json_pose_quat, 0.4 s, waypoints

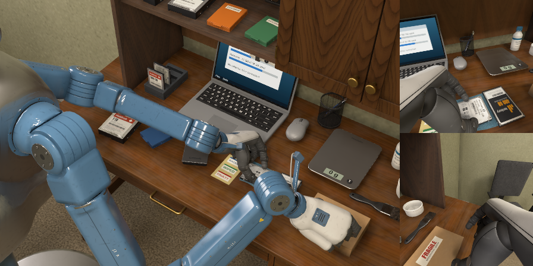R 463 -785 901, 47 4 -88, 7 -100 -1, 54, tips 21 15 177, 22 118 178, 9 62 105, -14 57 94, -30 56 85. L 596 -480 790, 5 -45 -89, -99 -11 0, 28, tips 22 -32 176, 22 -100 177, 9 -63 96, -14 -60 84, -31 -57 76. Camera -465 -1047 2204, 56 42 -72, 58 -82 -3
{"right": {"position": [0.463, -0.785, 0.901], "rotation": [0.012, -0.969, -0.033, -0.245], "gripper": 0.054, "thumb": [0.021, 0.015, 0.177], "index": [0.022, 0.118, 0.178], "middle": [0.009, 0.062, 0.105], "ring": [-0.014, 0.057, 0.094], "little": [-0.030, 0.056, 0.085]}, "left": {"position": [0.596, -0.480, 0.790], "rotation": [0.158, 0.723, -0.649, 0.174], "gripper": 0.028, "thumb": [0.022, -0.032, 0.176], "index": [0.022, -0.100, 0.177], "middle": [0.009, -0.063, 0.096], "ring": [-0.014, -0.060, 0.084], "little": [-0.031, -0.057, 0.076]}}

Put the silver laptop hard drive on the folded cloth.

{"right": {"index": [0.022, 0.119, 0.178], "ring": [-0.014, 0.057, 0.093], "little": [-0.031, 0.056, 0.084]}, "left": {"position": [0.596, -0.480, 0.789], "gripper": 0.046, "thumb": [0.021, -0.020, 0.176], "index": [0.021, -0.113, 0.178], "middle": [0.009, -0.062, 0.106], "ring": [-0.014, -0.057, 0.094], "little": [-0.031, -0.056, 0.082]}}
